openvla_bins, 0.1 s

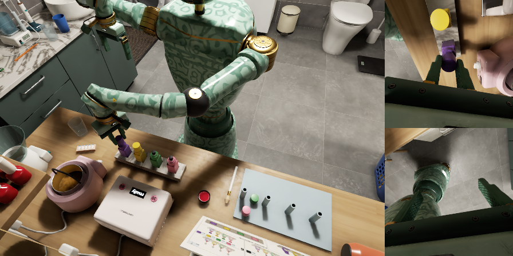R -304 -310 918, 4 61 79, -84 -41 36, 110. L -274 40 840, 5 62 79, -70 58 -41, 27. Base. Camera 805, -4 -61 -79

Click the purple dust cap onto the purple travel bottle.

128 128 128 128 128 128 255 128 129 129 128 128 128 0 128 128 128
